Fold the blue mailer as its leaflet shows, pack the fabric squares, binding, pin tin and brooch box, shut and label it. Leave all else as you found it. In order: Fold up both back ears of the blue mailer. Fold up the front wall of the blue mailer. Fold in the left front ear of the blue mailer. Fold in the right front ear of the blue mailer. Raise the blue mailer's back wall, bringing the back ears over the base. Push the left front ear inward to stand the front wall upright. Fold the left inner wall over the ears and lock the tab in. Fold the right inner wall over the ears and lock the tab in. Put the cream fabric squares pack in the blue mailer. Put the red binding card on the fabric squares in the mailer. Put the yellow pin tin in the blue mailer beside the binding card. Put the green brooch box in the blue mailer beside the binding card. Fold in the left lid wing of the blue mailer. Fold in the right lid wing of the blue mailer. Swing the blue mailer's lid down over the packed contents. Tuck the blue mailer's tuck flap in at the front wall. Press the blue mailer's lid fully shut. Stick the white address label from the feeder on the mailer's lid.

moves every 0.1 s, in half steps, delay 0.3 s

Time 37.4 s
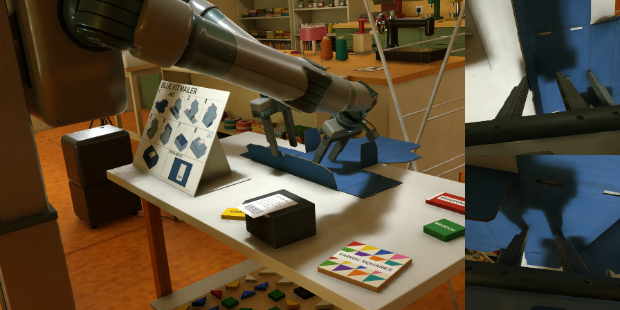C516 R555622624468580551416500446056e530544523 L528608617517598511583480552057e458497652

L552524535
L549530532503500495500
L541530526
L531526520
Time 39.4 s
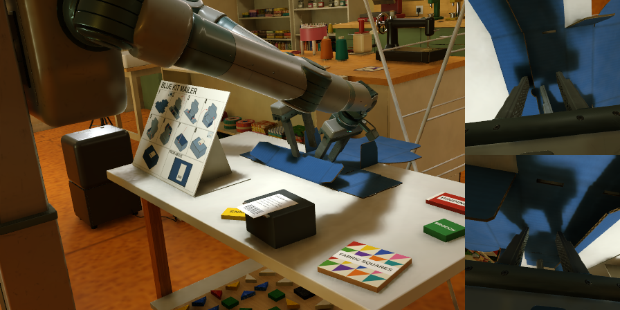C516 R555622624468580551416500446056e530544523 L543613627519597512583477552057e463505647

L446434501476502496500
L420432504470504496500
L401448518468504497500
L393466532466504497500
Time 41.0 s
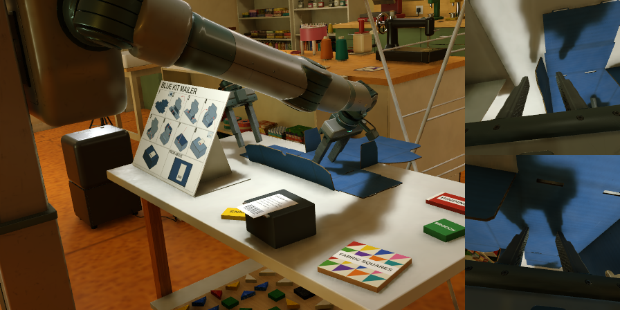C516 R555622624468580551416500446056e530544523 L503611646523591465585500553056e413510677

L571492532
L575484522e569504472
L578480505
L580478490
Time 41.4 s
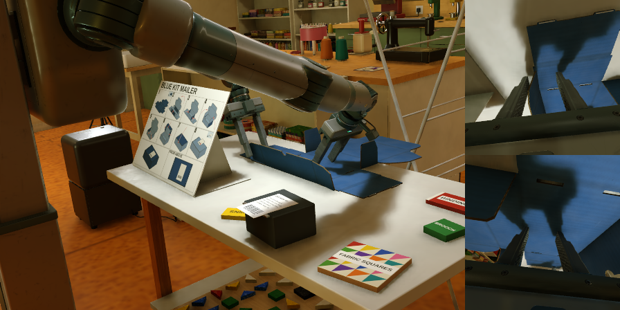C516 R555622624468580551416500446056e530544523 L510619651522591464585500553056e420518673

L575482471
L568488454
L556496441
L543502432e541500476
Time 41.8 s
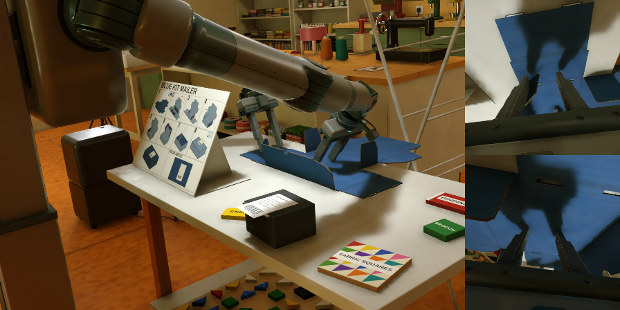C516 R555622624468580551416500446056e531544523 L521617653522591464585500553056e430519669

L527508426e526498482
L512510426e518496489
L497514432e507498496
L488516443e500498500
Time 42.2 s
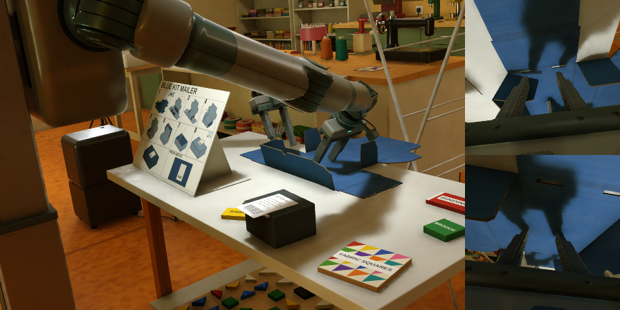C516 R555622624468580551416500446056e531544523 L531615645522591464585500553056e439519664

L483516453
L481514464
L485510475
hold
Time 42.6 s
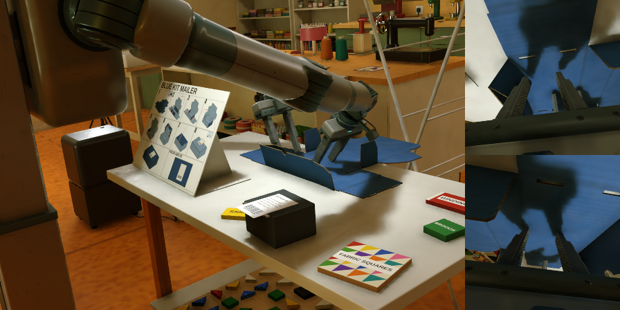C516 R555622624468580551416500446056e530544523 L532617634522591465585500553056e441518663

L496504495
hold
hold
hold
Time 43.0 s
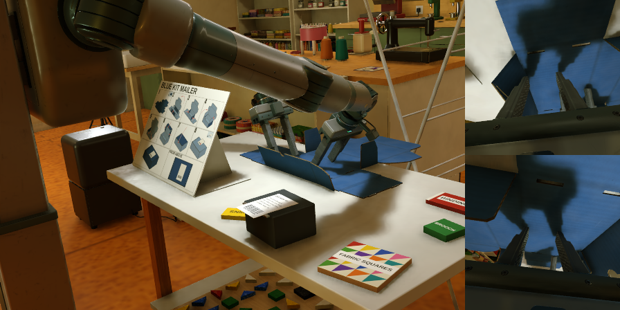C516 R555622624468580551416500446056e531544523 L529618629523591465585500553056e440518664

L520504498498500499500
R494532493 L541504499
R497520488 L552510502492500494500
R502504479 L552514506487500491500
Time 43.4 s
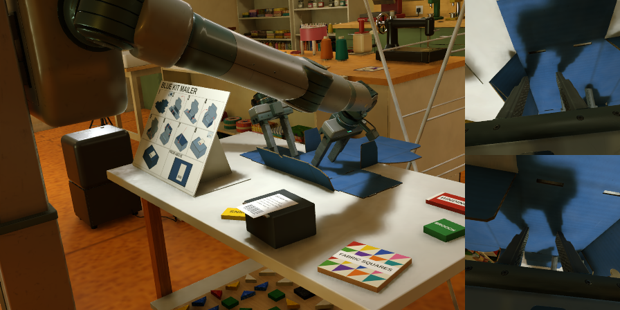C516 R555622624468580551416500446056e531544523 L529618629522591464585500553056e439518664

R509480460495500497500 L535524507487500491500
R517454437 L519526503
R523432412492500494500 L506524498
R523420396492500494500e561464385 L499518496
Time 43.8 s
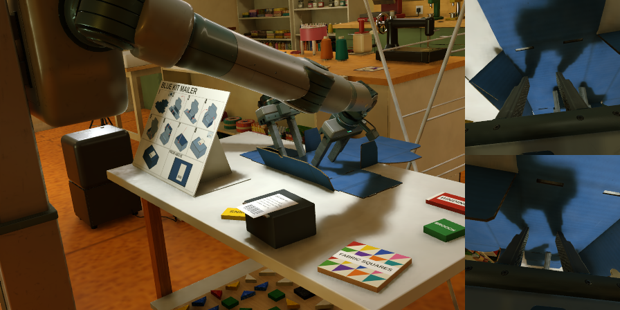C516 R555622624468580551416500446056e531545521 L535620629524589461585500553056e443523661

R521428382490500493500e558460382 L496518495
R519438376490500494500e552458381
R512446372488500495500e540464378
R500454369488500495500e532468377
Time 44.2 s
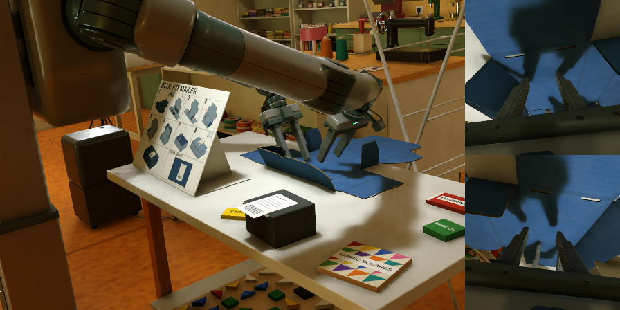C516 R558614613470583548416501446056e540542505 L538622630527587458585500553056e443527659

R484466369488500495500e524474379
R467478376488500495500
R446496391488500495500
R432518407490500494500
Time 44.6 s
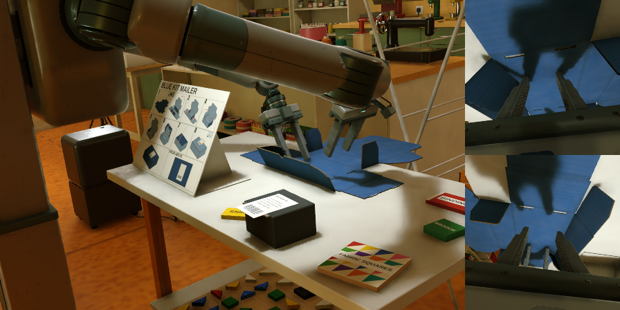C516 R560605593474586543415501447056e547536485 L538622630527586457585500553056e443527659

R440550436
R462576463496500499500
R493588491
R522584512
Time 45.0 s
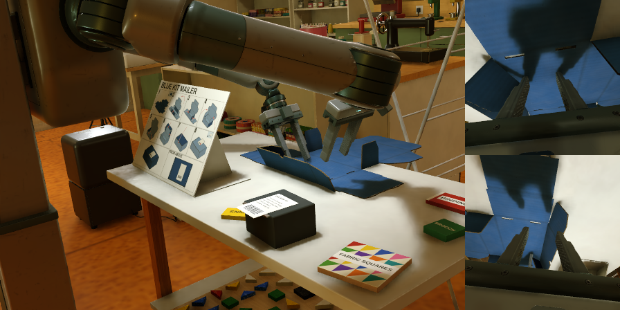C516 R553603575477590538415501447056e549534467 L538622630527587458585500553056e443528659

R543560527
R556532538
R563504545e501496570
R558486552e505484576
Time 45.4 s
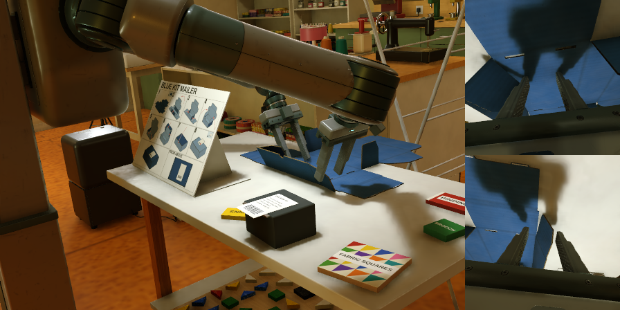C516 R550616571478590536415500447056e546539465 L538622630527587458585500553056e443528659

R547476564
R533472572
R515476577
R498480580
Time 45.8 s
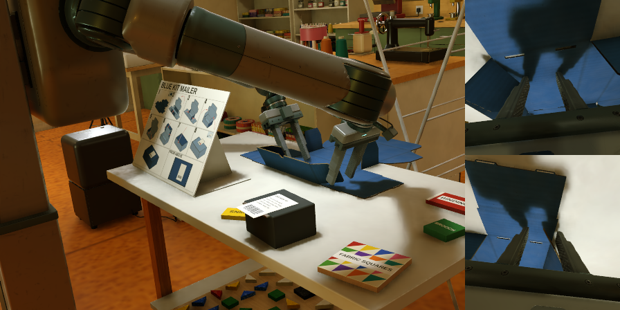C516 R559619578477590536415500447057e546540475 L538622630527587458585500553056e443527659

R479488579
R461496574
R447504563
R439510550
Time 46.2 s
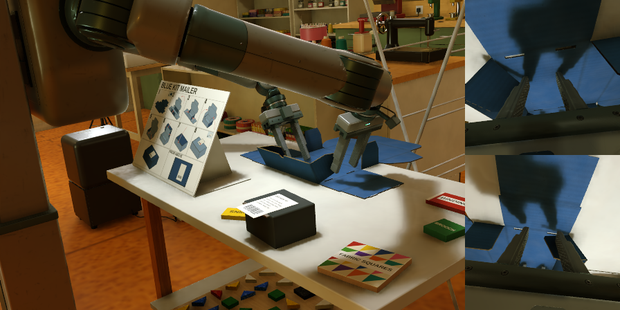C516 R563615589477590536415500447056e546538488 L538622630527587458585500553056e443527659

R436514533
R437518520
R443518506e496510501
R454516499500500500500e497508497
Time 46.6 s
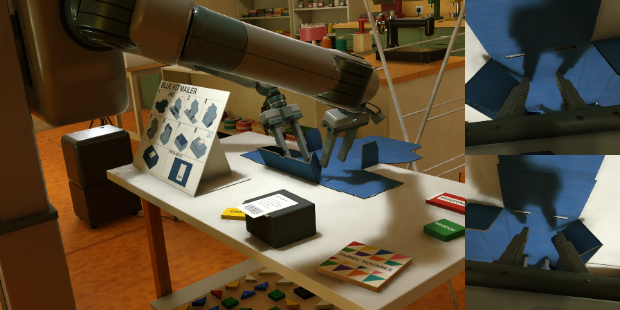C516 R556615600478591536415500447056e544539496 L538622630527587457585500553056e443527659

R470510496
R481506497
hold
hold
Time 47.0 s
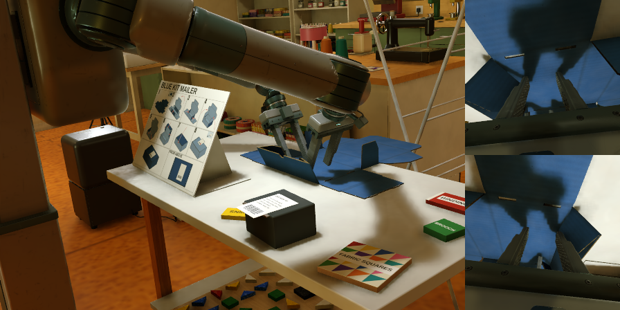C516 R547618602478591536415500447056e543541496 L538622630527586457585500553056e443527659

R496502499
hold
hold
hold
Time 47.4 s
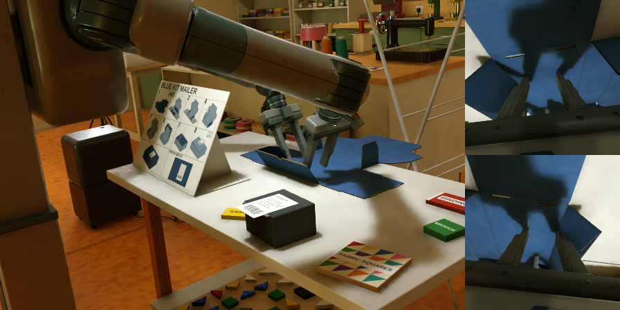C516 R545618602478591536415501447056e543541496 L538622630527587458585500553056e443527659

R509482504500508500500
R523462506498518501500
R538440508498536501500
R551430504496554501500
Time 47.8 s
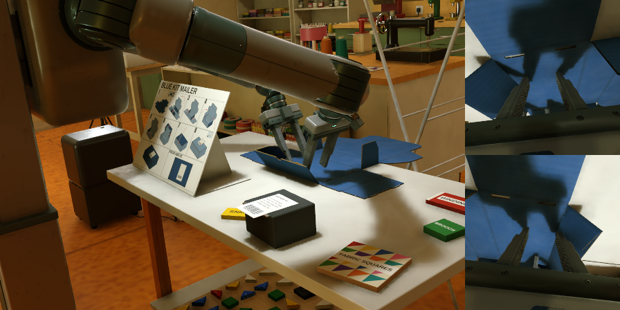C516 R545619602478591536415500447056e543541496 L538622630527587458585500553056e443527659

R557430503494568502500
R563432503494578502500
R568444504494582502500e514464504
R571456509494584502500
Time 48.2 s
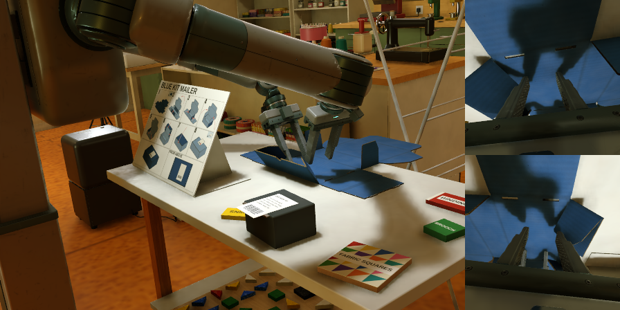C516 R550611603484591538408500461056e545538494 L538622630527586457585500553056e443527659

R578472511494584502500
R582482516494586502500
R586490517494586502500
R586494517494586502500
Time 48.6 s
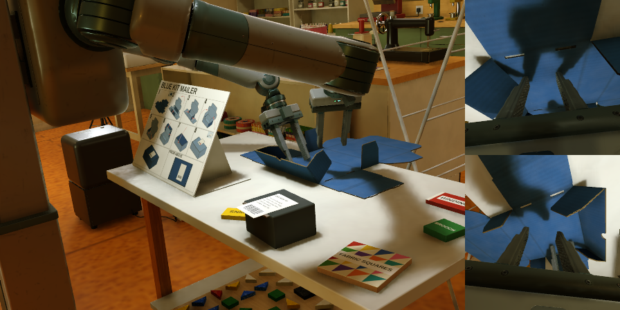C516 R560602603499592538400498503056e547532494 L538622630527586457585500553056e443528659

R586500519494584502500
R585506522494582500500
R575520524496572499500e462490600
R563534524496560499500
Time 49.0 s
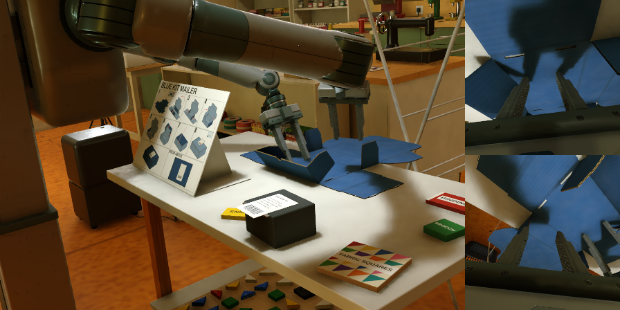C516 R573600606515594532412498548056e546530501 L538622630527586457585500553056e443528659

R542544517498540499500
R526546511498524499500
R514540504
R506530500
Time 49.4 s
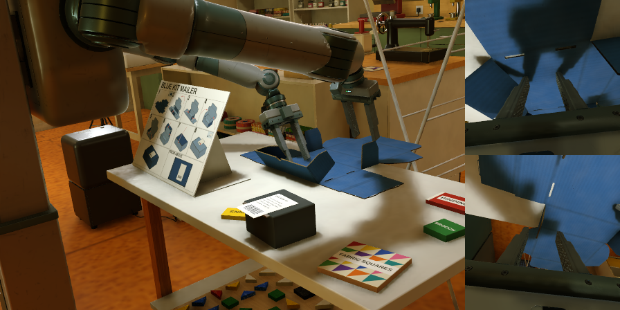C516 R586602610525595520438499579056e541528516 L538622630527586457585500553056e443527659

R502518499
hold
hold
hold
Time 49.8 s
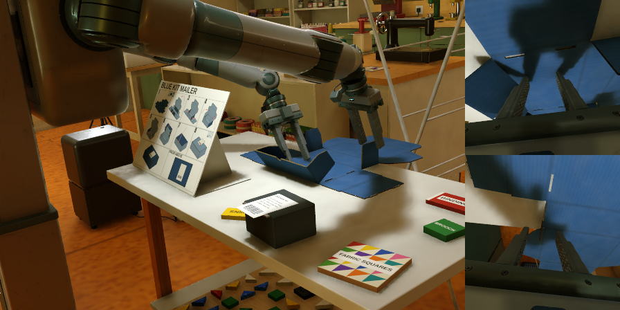C516 R589609612527595517447500585056e537530523 L538622630527586457585500553056e443527659

hold
hold
hold
R501500498
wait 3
R499500498500500500496
hold
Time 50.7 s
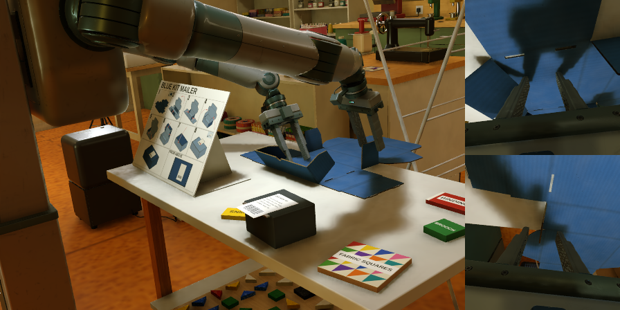C516 R589610611527595517447500585056e536531524 L538622630527586457585500553056e443527659

R499500498500500500496
R499500498500500500496
R499498498500500500496
R499498498500500500496
R499498498500500500496
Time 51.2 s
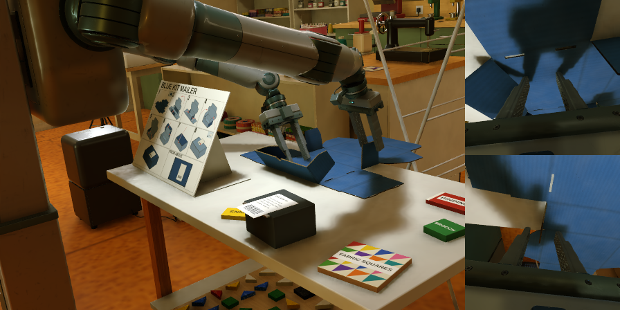C516 R589610612527595517447500585051e536531524 L538622630527586457585500553056e443527659

R499500498502500499496
R499500498502500499496
R499500496500500500496
R499498496500500500496
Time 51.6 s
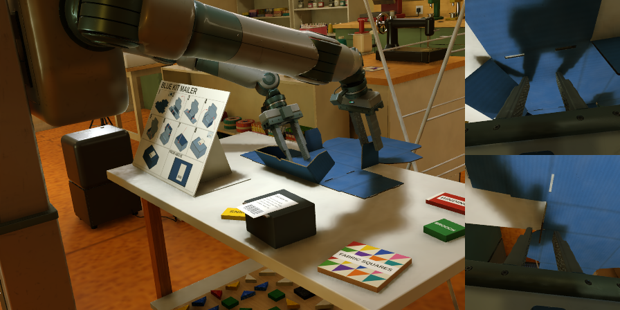C516 R589610612527595516447500585043e536531524 L538622630527586457585500553056e443527659

R499498498500500500496
R501500498500500500496
R501500498500500500496
R499500498500500500496
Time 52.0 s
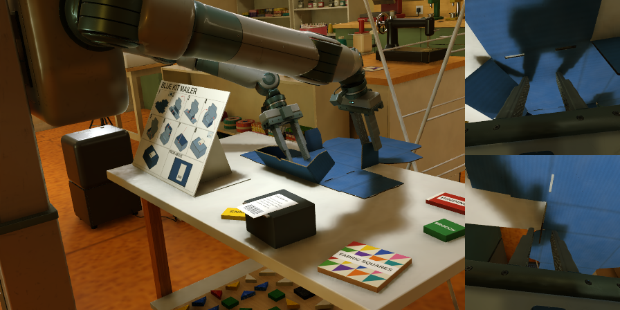C516 R589610611527595517447500585035e536531523 L538622630527586457585500553056e443527659

R499498498500500500496
R499500498500500500496
R499500498500500500496
R499500498501500502496
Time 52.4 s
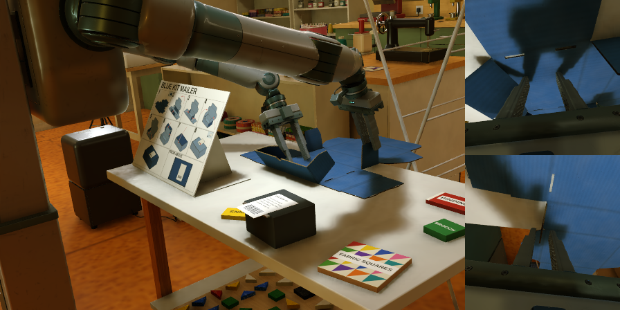C516 R590610611527595517447500585027e536531524 L538622630527586457585500553056e443527659

R499498498501500502496
R499498498500500500496
R499498498500500500496
R499500498500500500496
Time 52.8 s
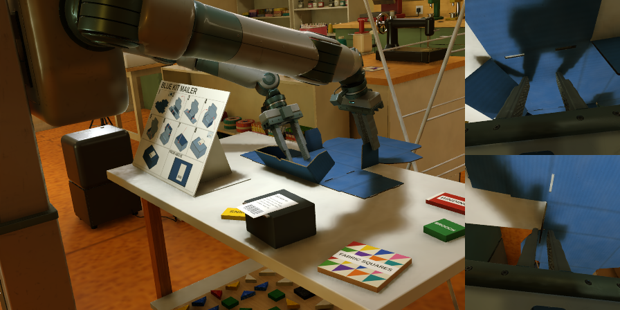C516 R589610611527595517447500585019e536531524 L538622630527586457585500553056e443527659

R499500498500500500497
R499500498500500500497
hold
R499498498500500500497
